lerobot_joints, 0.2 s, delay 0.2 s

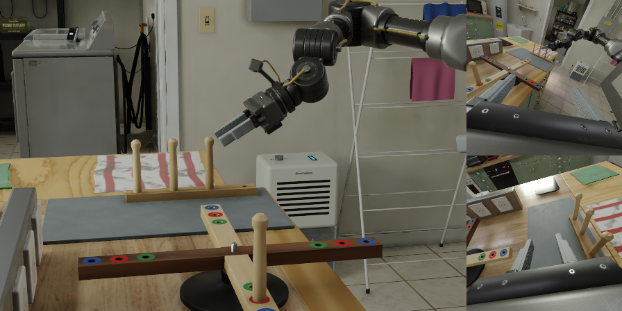R joints 108 69 -114 124 -43 -48 -45, 592 -424 1082, 84 -11 -53, -13 -99 1, 44. L joints 37 56 -5 135 -58 20 -88, 423 188 1199, 23 -94 -24, -97 -25 4, 110. Torso joints 769. Camera 1012 909 1389, -30 -92 -24, -95 31 0
{"right_j1.pos": 107.9, "right_j2.pos": 69.2, "right_j3.pos": -114.2, "right_j4.pos": 124.3, "right_j5.pos": -43.4, "right_j6.pos": -47.6, "right_j7.pos": -45.4, "right_grip.pos": 40, "left_j1.pos": 37.1, "left_j2.pos": 56.1, "left_j3.pos": -4.8, "left_j4.pos": 135.0, "left_j5.pos": -58.0, "left_j6.pos": 20.1, "left_j7.pos": -88.2, "left_grip.pos": 100, "t1.pos": 769.2}

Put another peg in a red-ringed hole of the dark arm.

{"right_j1.pos": 110.1, "right_j2.pos": 79.5, "right_j3.pos": -114.0, "right_j4.pos": 119.4, "right_j5.pos": -43.4, "right_j6.pos": -45.5, "right_j7.pos": -50.6, "right_grip.pos": 40, "left_j1.pos": 37.3, "left_j2.pos": 56.1, "left_j3.pos": -4.9, "left_j4.pos": 135.0, "left_j5.pos": -58.0, "left_j6.pos": 20.1, "left_j7.pos": -88.1, "left_grip.pos": 100, "t1.pos": 768.5}
